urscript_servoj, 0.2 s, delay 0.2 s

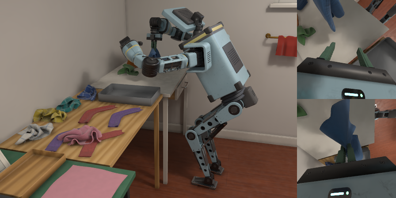R joints 130 9 -67 88 99 -103 -10, 477 36 1034, -1 20 -98, -100 -4 0, 8. L joints 116 63 -65 101 123 -89 84, 484 263 977, -9 -60 -80, -69 62 -38, 69. Torso joints 320. Base. Camera -512 2043 1489, 43 -83 -36, -89 -45 -2
servoj([2.2755, 0.1592, -1.1722, 1.5284, 1.7316, -1.7907, -0.1760]) # right
rq_move(237) # right
servoj([2.0198, 1.1067, -1.1379, 1.7600, 2.1411, -1.5572, 1.4630]) # left
rq_move(96) # left
set_torso([0.320])
set_base([0.000, 0.000, 0.0000])

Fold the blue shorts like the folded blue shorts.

rq_move(242) # right
servoj([1.9254, 1.1324, -1.1384, 1.7529, 2.2651, -1.3969, 1.5278]) # left
rq_move(95) # left
